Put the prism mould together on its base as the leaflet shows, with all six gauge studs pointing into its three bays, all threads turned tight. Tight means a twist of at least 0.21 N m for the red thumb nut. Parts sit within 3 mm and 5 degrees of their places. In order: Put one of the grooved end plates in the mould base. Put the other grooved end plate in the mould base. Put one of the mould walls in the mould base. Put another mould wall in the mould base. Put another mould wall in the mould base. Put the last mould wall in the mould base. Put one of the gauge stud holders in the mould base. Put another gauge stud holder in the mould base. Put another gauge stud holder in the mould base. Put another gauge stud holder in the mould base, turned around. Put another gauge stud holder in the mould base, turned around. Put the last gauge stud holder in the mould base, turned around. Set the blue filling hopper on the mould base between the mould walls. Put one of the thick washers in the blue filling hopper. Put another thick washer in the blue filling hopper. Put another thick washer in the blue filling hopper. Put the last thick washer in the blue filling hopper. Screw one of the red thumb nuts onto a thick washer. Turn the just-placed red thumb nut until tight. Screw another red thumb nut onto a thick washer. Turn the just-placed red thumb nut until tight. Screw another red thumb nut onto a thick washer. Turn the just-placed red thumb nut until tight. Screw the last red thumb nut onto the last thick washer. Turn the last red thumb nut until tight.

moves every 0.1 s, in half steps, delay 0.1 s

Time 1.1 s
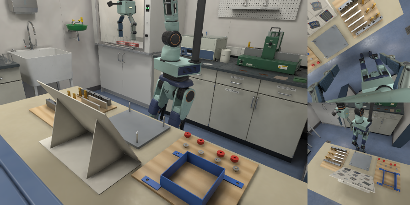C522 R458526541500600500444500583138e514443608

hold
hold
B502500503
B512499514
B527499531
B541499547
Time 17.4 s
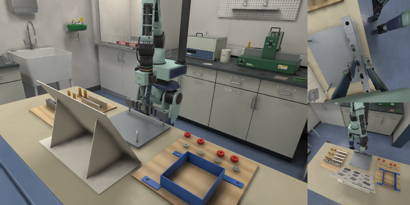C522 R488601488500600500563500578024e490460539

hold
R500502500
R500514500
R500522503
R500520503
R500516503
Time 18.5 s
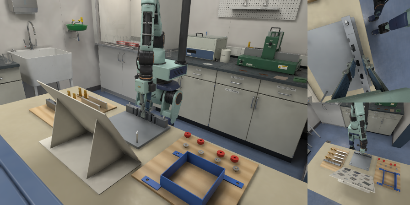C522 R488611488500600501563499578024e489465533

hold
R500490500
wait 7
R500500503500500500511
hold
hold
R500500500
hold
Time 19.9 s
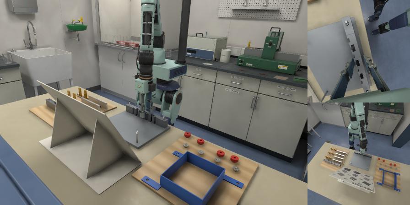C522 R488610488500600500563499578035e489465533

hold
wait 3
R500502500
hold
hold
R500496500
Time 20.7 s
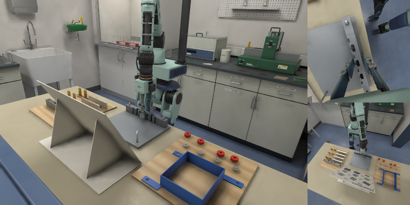C522 R488611488500600501563499578035e489465532

R500480500
R496460502
R471444504
R441438505
R407460508
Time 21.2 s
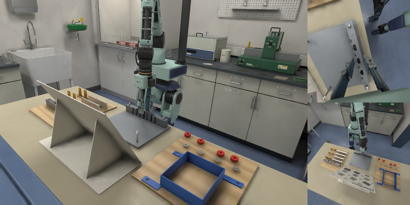C522 R482599488500600500563500578035e487459541

R384488510
R374502509
R373502511
R373500511499502502500
R374500509
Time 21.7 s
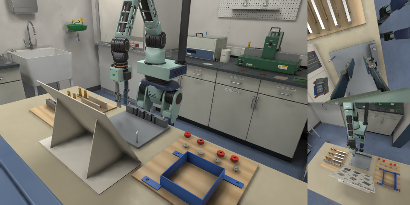C522 R448598491501600500563499577035e471461543

R373500511e435524508
R373500511e433528508
R374500509
R372500509
R374500509
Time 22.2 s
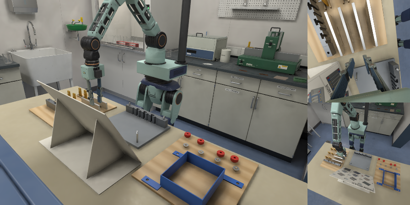C522 R417598494501600500564499577035e453469545

R373500511
R379502510
R382502510
R403504507
R424506506
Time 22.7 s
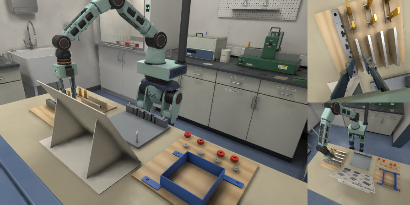C522 R381598497501600500564499577035e438484546

R451512503
R467516501
R483514501
R492510501
hold
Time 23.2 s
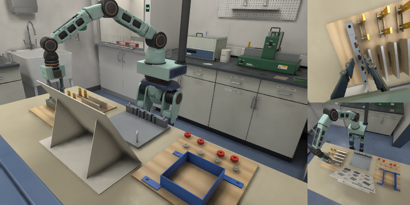C522 R372601498500600500564500577035e433490546

hold
hold
hold
hold
R500514500
R501526498
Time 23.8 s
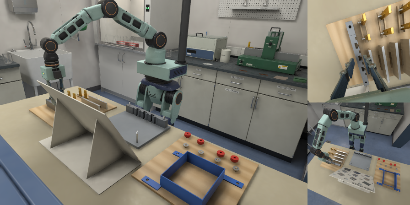C522 R372602497500600500564500577035e433491545

R501534498
R500532500
R502528501
R500520500
R500512500
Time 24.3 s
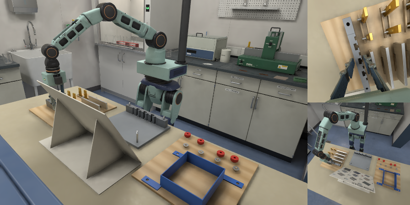C522 R373610497500600500564500577035e432495544

R500508500
hold
hold
hold
R500500500499500502465
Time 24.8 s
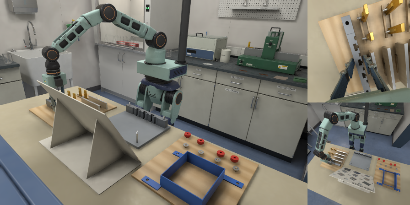C522 R373611497500600500564500577035e431496544

hold
hold
hold
hold
hold
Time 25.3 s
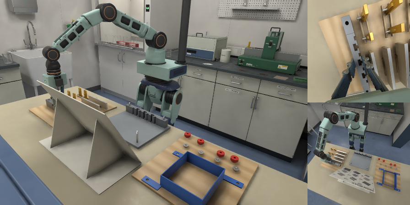C522 R373612498499600500564501577024e432495544

R498490499
R498472499e501486508
R498446499e505474512
R498418499e514460514
R507400495
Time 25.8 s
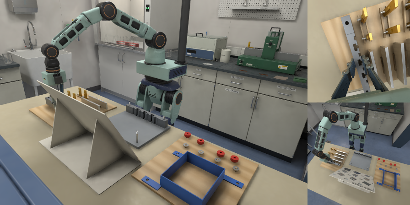C522 R372604497500600500564500577024e433491546

R522406490
R546430476
R576462462
R594482451
R598486449
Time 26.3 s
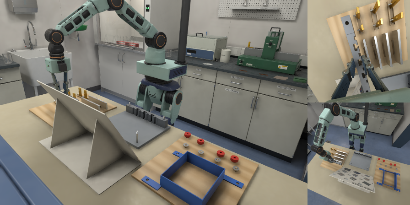C522 R390591488499600500564501577024e444479544

R598486452
R595488452
R598488452
R599488451e537488478
R598488452500498497500
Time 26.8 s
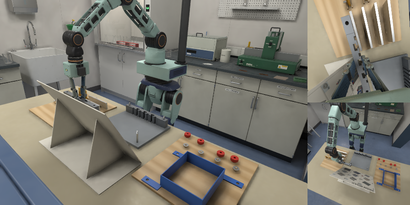C522 R415591475499600500564501577024e456474538

R595488452
R595488452
R595488452
R597488454
R597488454498498499500
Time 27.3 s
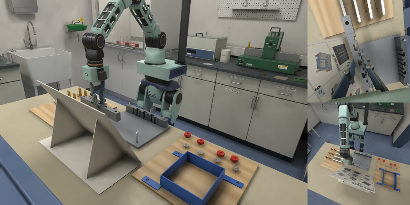C522 R441591461500600500564500577024e468474531

R589490457
R572492464
R549498476
R529504485
R515504492
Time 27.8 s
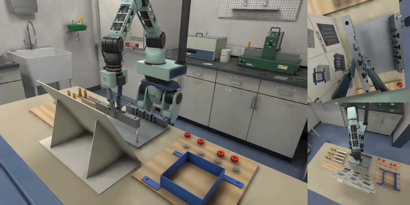C522 R458593452500600500563500578024e476476525

R507500498
R502496501
R500492503
hold
hold
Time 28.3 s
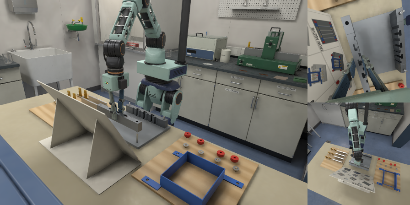C522 R459595452501600500563500578024e476477524

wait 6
R500486503
hold
R500486503
hold
R502486501
R502488501500500503500
R502490501
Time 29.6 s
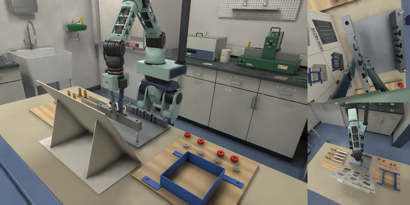C522 R459595452500600500563500578024e477477524

R503494503
R502498501
R500500503
R500498503
R500498503
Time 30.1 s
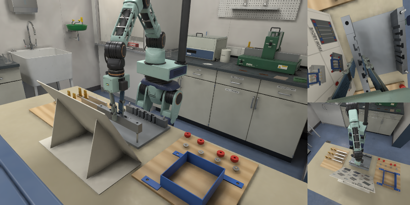C522 R459598452500600500563500578024e477478523

R502498501
R502500501
R502498501
R500496503
hold
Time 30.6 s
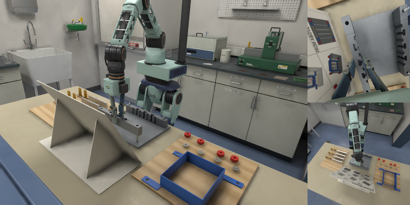C522 R460600452500600500563500578024e477480522

hold
R500488500
hold
hold
R500496503e493502499
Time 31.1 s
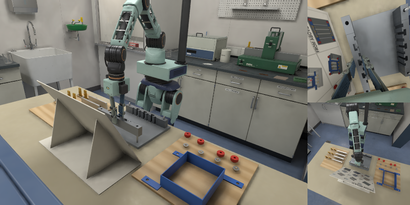C522 R460601452499600500563500578024e477480522

R500508503e491508495
R500518503
R500520503
R500516503
R502512501
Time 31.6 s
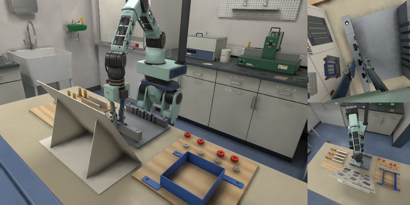C522 R459608452500600500563500578024e475484520

R502506501
R502500501
R499494502
hold
R500490503
hold
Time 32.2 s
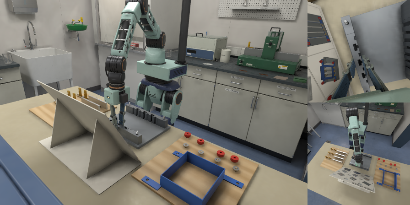C522 R459611452499600500563501578024e475485519

R502490501500500500511
R502500501
hold
hold
hold
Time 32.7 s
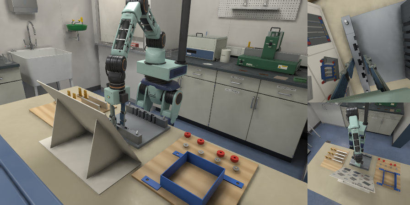C522 R460610452499600500563501578035e475485519

hold
hold
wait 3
R500502500
hold
hold
